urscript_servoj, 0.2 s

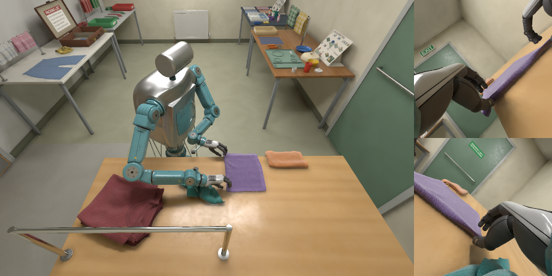R joints 16 56 -31 106 31 -14 22, 535 -267 835, 48 23 -85, 77 36 53, 27, tips 15 26 124, 21 68 125, 4 68 125. L joints 42 -1 -94 93 -47 -104 91, 434 -60 836, 68 9 -72, -72 -10 -69, 28, tips 15 -25 125, 21 -69 126, 4 -68 125. Torso joints 279. Base. Camera 686 -804 1793, -30 62 -72, 90 43 -1
servoj([0.2835, 0.9788, -0.5377, 1.8478, 0.5440, -0.2372, 0.3824]) # right
rq_move(184) # right
set_thumb([0.015, 0.026, 0.124]) # right
set_index([0.021, 0.068, 0.125]) # right
set_middle([0.004, 0.068, 0.125]) # right
servoj([0.7298, -0.0201, -1.6480, 1.6216, -0.8272, -1.8077, 1.5941]) # left
rq_move(179) # left
set_thumb([0.015, -0.025, 0.125]) # left
set_index([0.021, -0.069, 0.126]) # left
set_middle([0.004, -0.068, 0.125]) # left
set_torso([0.279])
set_base([0.000, 0.000, 0.0000])

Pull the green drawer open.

servoj([0.1758, 0.9843, -0.4221, 1.9317, 0.4960, -0.2877, 0.4218]) # right
rq_move(167) # right
set_thumb([0.015, 0.024, 0.124]) # right
set_index([0.021, 0.070, 0.125]) # right
set_middle([0.004, 0.070, 0.125]) # right
servoj([0.6749, -0.0115, -1.6204, 1.6834, -0.8935, -1.7854, 1.5225]) # left
rq_move(165) # left
set_thumb([0.015, -0.023, 0.125]) # left
set_index([0.021, -0.070, 0.126]) # left
set_middle([0.004, -0.070, 0.125]) # left
set_base([0.000, 0.000, 0.0003])
